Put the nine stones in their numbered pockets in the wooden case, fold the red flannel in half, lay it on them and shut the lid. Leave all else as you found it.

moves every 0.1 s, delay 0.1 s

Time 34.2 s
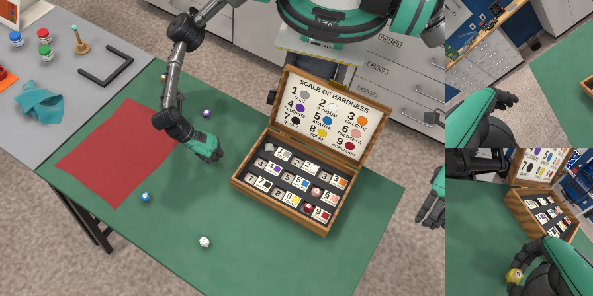C557 R481773422500600500599500489020t515528624i524563625m506564625r490540562l479539556e465723503 L615724359500600500549500587096t515512623i521394624m504394625r487393622l472396602e670715440

R527472485t501510498r500500497l500500498
R534473480i499494499l500500498
R540477477r500501497l500501498
R542481476t501511497i499493498l500501498
R544487476
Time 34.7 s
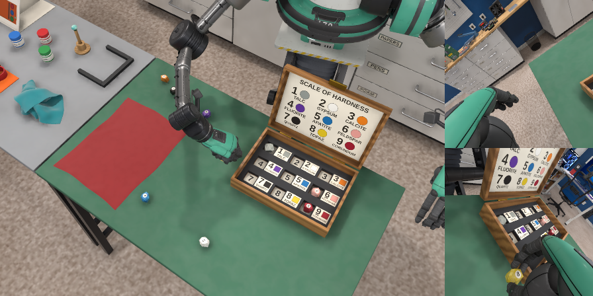C557 R497761413500600500599500490020t515528624i524563626m506564625r490541558l479540552e468723494 L615724359500600500549500587096t515512623i521394624m504394625r487393622l472396602e670715440

R544491475r499501499l500501499
R544494474
R545497474t501513497i499492498m500495498r499501499
R545502474r500502499
R544507475
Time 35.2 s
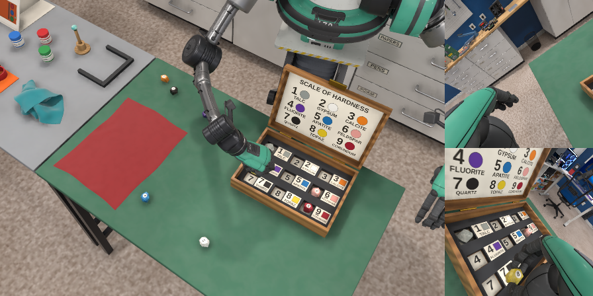C557 R519758399499600501599501490020t515528624i524563625m506564625r490542556l478541551e478724479 L615724359500600500549500587096t515512623i521394624m504394625r487393622l472396602e670715440

R539511478m499494498
R530514483
R519512489
hold
R501501499
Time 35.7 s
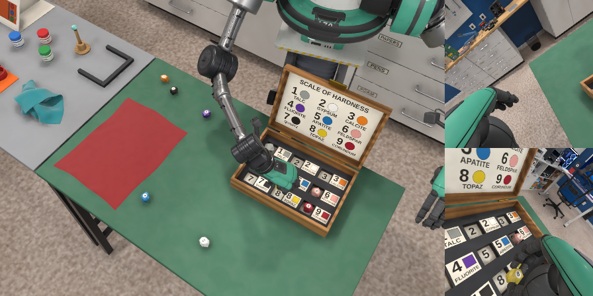C557 R535763390499600501599501490019t515528624i524562626m506563625r490543556l478541551e490723469 L615724359500600500549500587096t515512623i521394624m504394625r487393622l472396602e670715440

R499500501
hold
R500501500
R499506500
R499513500
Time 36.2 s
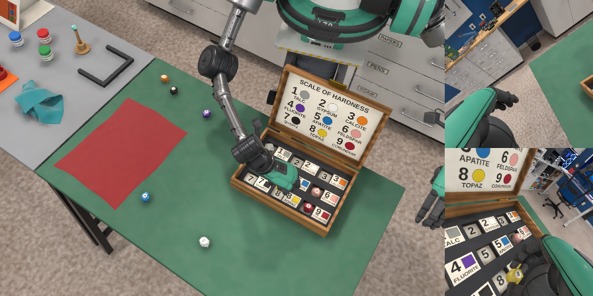C557 R535764390500600500599500490019t515528624i524562626m506563625r490543556l478541551e490723469 L615724359500600500549500587096t515512623i521394624m504394625r487393622l472396602e670715440

R499517501
R500518500
R500514500
R500509500
hold
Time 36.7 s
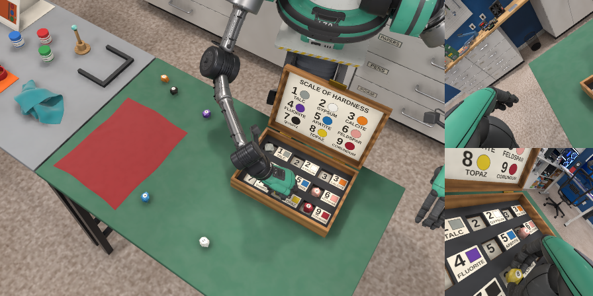C557 R534772390500600500599500490019t515528624i524562626m506563625r490543556l478541551e491725470 L615724359500600500549500587096t515512623i521394624m504394625r487393622l472396602e670715440

hold
Rt501510498i498494498m500496499
Rt501503499i499498499m500499499
Rt500499500i500501500m500501500
Rt500499500m500501500
